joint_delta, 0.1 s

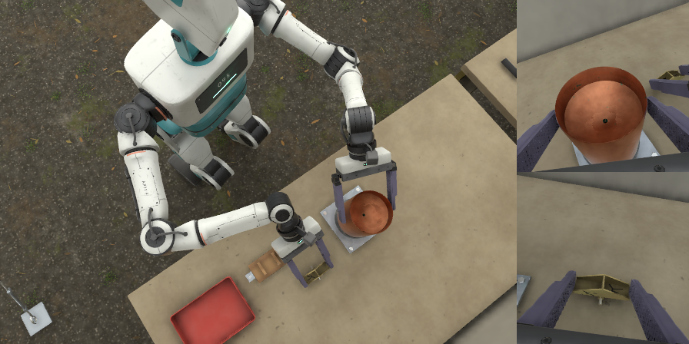R joints 89 37 -85 95 -137 80 75, 673 -221 898, 73 -19 -66, -26 -97 0, 80. L joints 74 13 -46 83 -131 77 18, 666 -15 987, 64 -45 -62, -57 -82 0, 128. Torso joints 222. Base. Camera 522 -301 1927, -15 19 -97, 76 65 0

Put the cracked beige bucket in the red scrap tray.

R538557495545537510488497 L522533525560534560519500 T497 B500500500
